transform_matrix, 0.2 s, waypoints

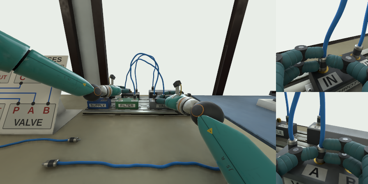R 651 -118 80, 97 24 -10, 25 -96 15, 5, tips 0 -14 129, 12 9 131, -12 9 131. L 773 92 78, 88 -45 -18, -45 -89 0, 5, tips 0 14 129, 12 -6 131, -12 -11 130. Base. Camera 201 2 232, 96 2 -29, 2 -100 0
right matrix: 0.060 0.253 0.966 0.651 0.173 -0.955 0.239 -0.118 0.983 0.153 -0.101 0.080; gripper: 0.005; thumb: 0.000 -0.014 0.129; index: 0.012 0.009 0.131; middle: -0.012 0.009 0.131
left matrix: 0.158 -0.455 0.877 0.773 -0.078 -0.891 -0.448 0.092 0.984 0.003 -0.176 0.078; gripper: 0.005; thumb: 0.000 0.014 0.129; index: 0.012 -0.006 0.131; middle: -0.012 -0.011 0.130
base: 0.000 0.000 0.000

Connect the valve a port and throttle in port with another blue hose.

right matrix: 0.060 0.253 0.966 0.651 0.172 -0.956 0.239 -0.118 0.983 0.152 -0.101 0.080; gripper: 0.000; thumb: 0.000 -0.011 0.126; index: 0.012 0.010 0.128; middle: -0.012 0.009 0.128
left matrix: 0.158 -0.455 0.877 0.773 -0.077 -0.891 -0.448 0.092 0.984 0.004 -0.176 0.077; gripper: 0.000; thumb: 0.000 0.012 0.127; index: 0.012 -0.008 0.129; middle: -0.012 -0.011 0.128
